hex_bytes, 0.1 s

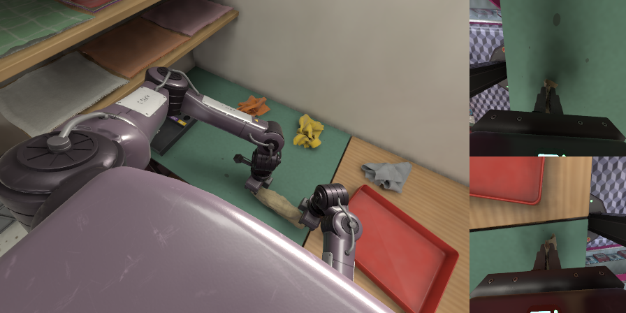R 245 692 148, -4 100 -7, -56 -8 -82, 4. L 79 692 263, -5 100 -6, 57 8 82, 6. Base. Head 35 59. Camera 749, 0 86 51, 100 0 0

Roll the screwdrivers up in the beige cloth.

7FE84A8387EA7FE7FFF557FB7B283A80A7F8801F2E800800800800800
